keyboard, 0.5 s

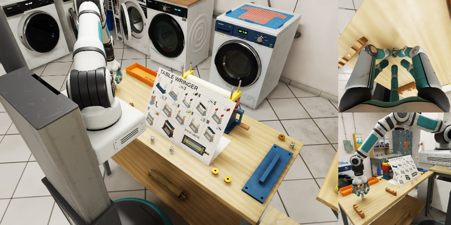R -337 819 1199, 0 100 0, 71 0 -70, 33, tips 0 -25 146, 22 -7 145, 14 19 145, -14 19 145, -23 -7 145. Base. Camera 879, 0 67 75, 100 1 0

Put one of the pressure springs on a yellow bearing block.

> a1 f4 z4 thumb 0 -1 1 index 3 -1 2 middle 2 3 2 ring -2 2 2 little -3 -1 2
